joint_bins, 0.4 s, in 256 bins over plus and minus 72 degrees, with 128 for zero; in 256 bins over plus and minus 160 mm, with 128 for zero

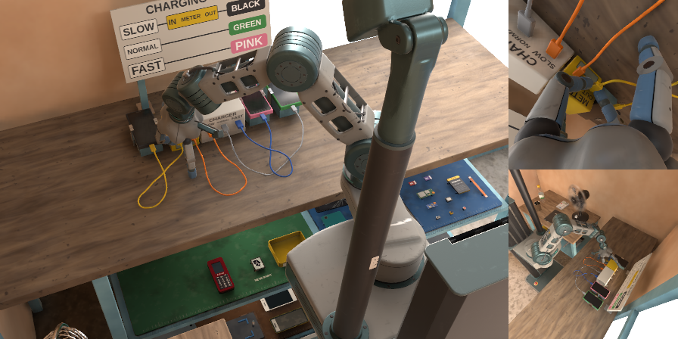R joints 12 -68 34 95 25 34 -52, 586 291 54, 42 -1 -91, -2 100 -2, 9, tips 0 -14 156, 100 0 155, 0 14 157, -100 0 155. Torso joints 581. Base. Camera -489 533 1123, 62 -26 -74, -38 -92 0

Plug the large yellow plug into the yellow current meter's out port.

128 127 127 129 129 128 129 16 128 108 140 130 128 127 128 159 150 127 128 127 128 128 128 128
